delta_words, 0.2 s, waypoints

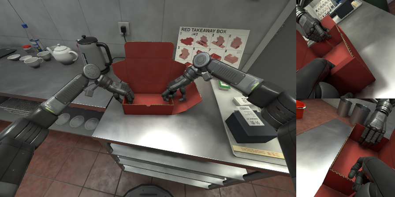R 128 427 376, -1 97 -25, -100 -1 0, 30, tips 16 16 107, 16 78 107, 7 43 74, -10 40 66, -24 38 60. L -117 455 392, 14 99 0, -99 14 3, 7, tips 16 -38 122, 21 -59 125, 4 -60 125, -12 -61 121, -28 -60 109. Base. Head 0 38. Camera 1275, 0 73 68, 100 0 0

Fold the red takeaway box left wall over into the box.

R left 7 up 4 near 2 tipnear 1 tipright 1 open 1t500500500i500500500m500501503r499500500l500501500 L right 0 tipaway 0 close 7t501490496i499511496m501505497r500501500l501504499 B500500500
